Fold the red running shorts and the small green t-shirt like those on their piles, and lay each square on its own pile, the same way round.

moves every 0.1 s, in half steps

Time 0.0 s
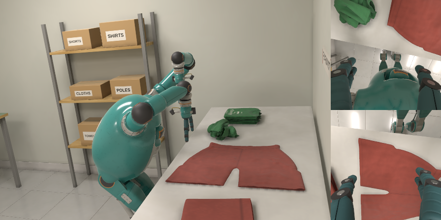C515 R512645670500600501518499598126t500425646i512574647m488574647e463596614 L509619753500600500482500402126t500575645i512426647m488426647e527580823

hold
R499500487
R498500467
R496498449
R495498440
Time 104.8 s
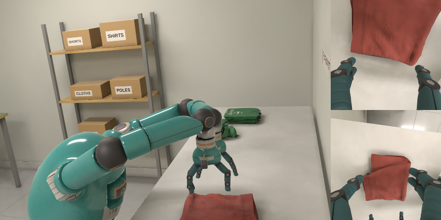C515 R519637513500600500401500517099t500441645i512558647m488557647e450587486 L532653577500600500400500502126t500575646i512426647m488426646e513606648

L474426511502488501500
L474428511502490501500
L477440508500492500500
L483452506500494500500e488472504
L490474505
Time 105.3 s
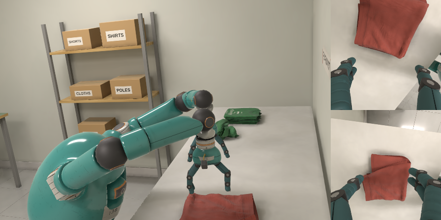C515 R519638513500600500401500517099t500441645i512558647m488557647e450587486 L526636579501600500400501493126t500575646i512426647m488426646e510598650

hold
hold
hold
hold
L500500500500498500500
B500501500
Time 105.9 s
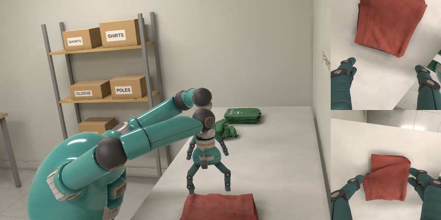C515 R519637513500600500401500517099t500441645i512558647m488557647e450587486 L525635580500600500400500492126t500575646i512426647m488426646e510597650

B500503500
B500504500
L502500501 B500506500
B500508500
L500500500 B499509500
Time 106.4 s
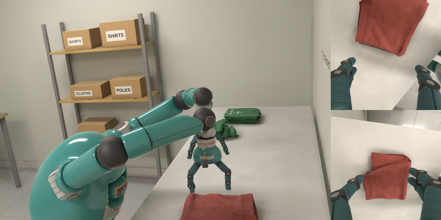C515 R520638516500600500401500517099t500441645i512558647m488557647e451587488 L526635582500600500400500492126t500575646i512426647m488426646e511597652

B499511500
B500513500
B500514500
B499516500
B499518500
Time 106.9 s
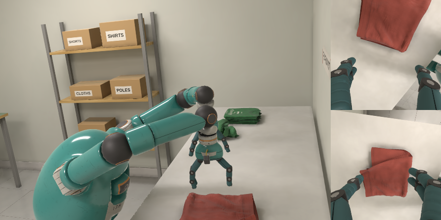C515 R522638522500600500401500517099t500441645i512558647m488557647e453587495 L528635589500600500400500492126t500575646i512426647m488426646e513597659

B499519500
B499520500
B499522500
B500524500
B500525500
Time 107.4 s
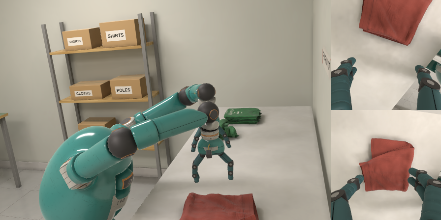C515 R525637533500600500401500517099t500441645i512558647m488557647e456587506 L531635600500600500400500492126t500575646i512426647m488426646e516597670

B499526500
B499527500
B499529500
B499530500
B498531500
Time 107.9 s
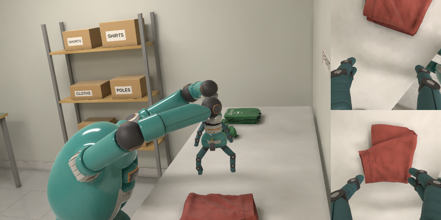C515 R530638548500600500401500517099t500441645i512558647m488557647e461587520 L536635614500600500400500492126t500575646i512426647m488426646e521597684

B498533500
B499534500
B499534501
B499535501
B499536500
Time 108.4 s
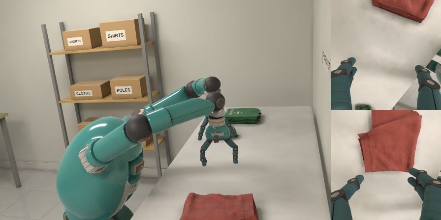C515 R536638565500600500401500517099t500441645i512558647m488557647e466587538 L542635632500600500400500492126t500575646i512426647m488426646e526597702

B499537500
B498538500
B498539500
B499539500
B499540500
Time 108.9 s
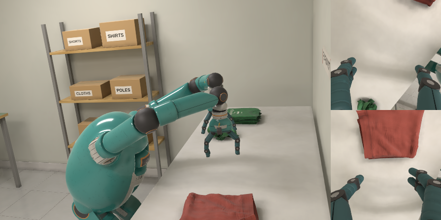C515 R542637585500600500401500517099t500441645i512558647m488557647e472587558 L548635651500600500400500492126t500575646i512426647m488426646e532597722

B499540500
B498540500
B498541500
B499541500
B499541500
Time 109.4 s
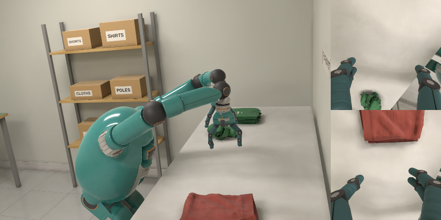C515 R548637606500600500401500517099t500441645i512558647m488557647e479587579 L554635672500600500400501492126t500575646i512426647m488426646e539597743

B499541500
B498542500
B498542500
B498541500
B499541500
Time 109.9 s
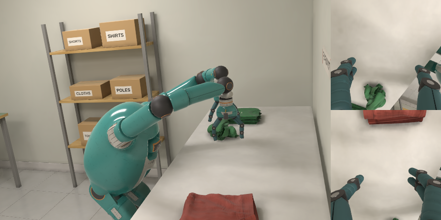C515 R555637628500600500401500517099t500441645i512558647m488557647e486587600 L561635694500600500400500492126t500575646i512426647m488426646e546597764

B499541500
B499540500
B498540501
B498540501
B499539500
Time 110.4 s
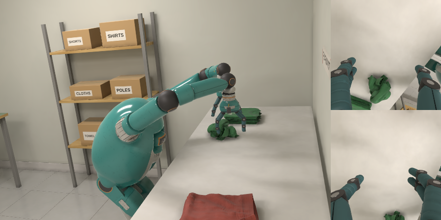C515 R562638649500600500401500517099t500441645i512558647m488557647e493587621 L568635715500600500400500492126t500575646i512426647m488426646e552597785

B499538500
B499538500
B498537500
B498536500
B499535500
